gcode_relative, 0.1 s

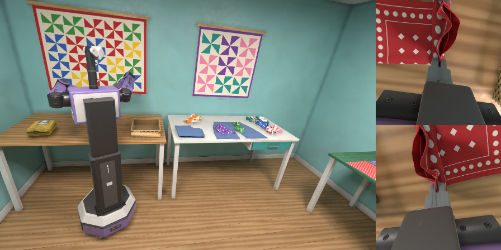R 445 -188 128, -21 5 -98, 44 90 -5, 3. L 331 -140 129, 28 -20 -94, -48 -88 5, 3. Base. Camera -1484 264 881, 72 -57 -39, -59 -80 9

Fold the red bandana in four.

T1 G91 G1 X4.9 Y10.3 Z0.2 A-0.7 B0.4 C-2.9 S5.5
T2 G91 G1 X4.2 Y10.2 Z0.1 A-1.0 B0.6 C2.6 S0.0
